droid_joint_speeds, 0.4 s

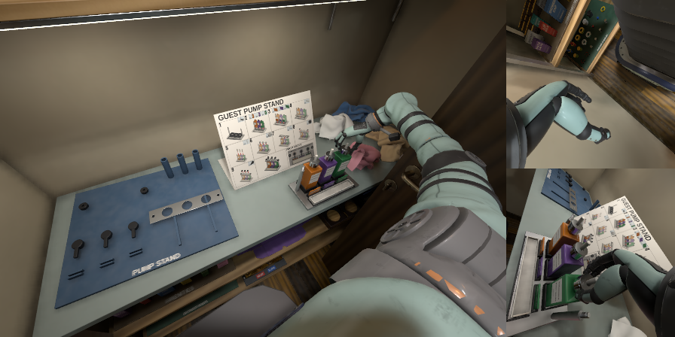R joints 14 71 1 48 135 -98 -53, 371 -634 983, 0 0 -100, 72 69 0, 29, tips 12 16 105, 20 57 106, 5 60 105. L joints -38 8 -3 86 10 -45 1, 24 325 612, -48 23 -85, -86 5 50, 39, tips 13 -4 104, 12 -75 105, 6 -36 62. Torso joints 352. Base. Head -31 46. Camera 77 -44 1482, 57 -36 -74, -52 -85 2

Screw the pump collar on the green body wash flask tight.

[-1.04, 0.38, 0.09, 1.20, -1.05, 1.91, 1.84, 0.85, 0.004, 0.033, -0.010, -0.002, -0.017, -0.005, 0.000, -0.015, -0.007, 0.00, 0.00, 0.00, 0.00, 0.00, -0.01, 0.00, 0.51, 0.000, 0.000, 0.000, 0.000, 0.000, 0.000, 0.000, 0.000, 0.000, 0.000, 0.000, 0.000, 0.000, 0.00, 0.00]
